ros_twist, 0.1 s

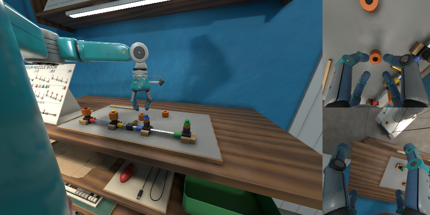R 418 -21 360, 0 0 -100, 0 100 0, 126, tips 0 -73 123, 72 0 123, 0 72 123, -72 0 123. L 390 462 80, 0 1 -100, 24 -97 -1, 41, tips 0 27 123, 27 0 123, 0 -27 123, -27 0 123. Base. Head 47 19. Camera 141 68 234, 64 69 -33, 73 -68 0

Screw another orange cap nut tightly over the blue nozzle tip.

right_twist: {linear: {x: 0.000, y: 0.000, z: 0.000}, angular: {x: 0.00, y: 0.00, z: 0.00}}
right_gripper: {position: 0.126}
right_thumb: {thumb_x: 0.000, thumb_y: 0.000, thumb_z: 0.000}
right_index: {index_x: 0.000, index_y: 0.000, index_z: 0.000}
right_middle: {middle_x: 0.000, middle_y: 0.000, middle_z: 0.000}
right_ring: {ring_x: 0.000, ring_y: 0.000, ring_z: 0.000}
left_twist: {linear: {x: -0.004, y: 0.013, z: -0.054}, angular: {x: 0.00, y: 0.00, z: 0.00}}
left_gripper: {position: 0.041}
left_thumb: {thumb_x: 0.000, thumb_y: 0.000, thumb_z: 0.000}
left_index: {index_x: 0.000, index_y: 0.000, index_z: 0.000}
left_middle: {middle_x: 0.000, middle_y: 0.000, middle_z: 0.000}
left_ring: {ring_x: 0.000, ring_y: 0.000, ring_z: 0.000}
cmd_vel: {linear: {x: 0.000, y: 0.000}, angular: {z: 0.00}}
head: {pan: 0.00, tilt: 0.00}
